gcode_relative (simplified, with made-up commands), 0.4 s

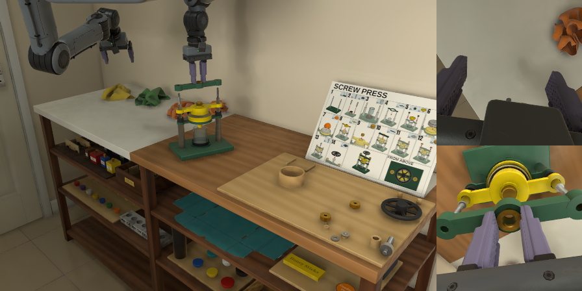R 485 -51 282, 0 0 -100, -63 78 0, 27. L 607 324 320, 54 16 -83, 31 -95 2, 94. Base. Camera -896 -480 648, 89 23 -40, 24 -97 -2

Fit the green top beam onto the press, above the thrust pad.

T1 G91 G1 X0.2 Y-0.3 Z-17.7 A0.0 B0.0 C0.0 S0.0
